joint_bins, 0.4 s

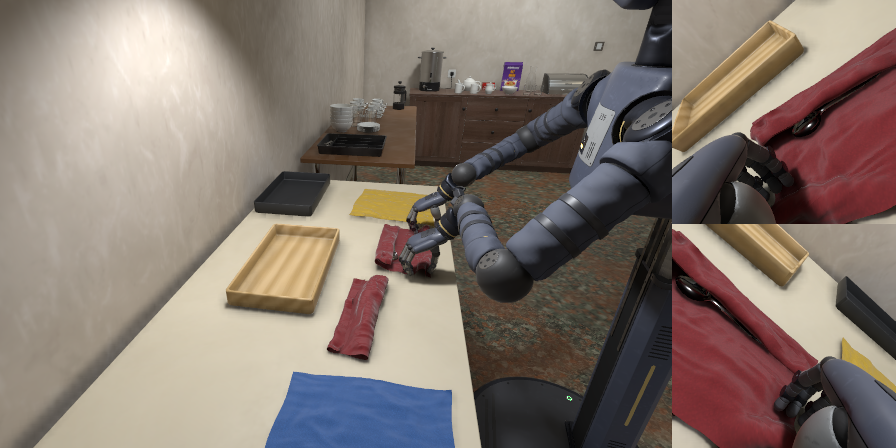R joints 30 55 -64 112 18 -56 59, 474 -220 814, 1 0 -100, 99 13 1, 43, tips 15 10 124, 21 68 125, 4 69 125, -13 66 122, -28 72 109. L joints 41 20 -82 104 6 -89 88, 455 12 815, 1 -1 -100, -99 -13 -1, 38, tips 15 -16 124, 21 -68 125, 4 -69 125, -13 -67 122, -27 -72 109. Torso joints 753. Base. Camera 375 970 1409, 29 -85 -44, -95 -32 -1

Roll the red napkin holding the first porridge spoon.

130 126 128 125 130 128 126 94 128 128 128 128 123 128 128 124 128 128 122 127 128 123 128 129 128 129 125 129 130 126 40 128 125 128 128 132 128 128 132 129 128 133 128 128 133 128 128 128 128 128
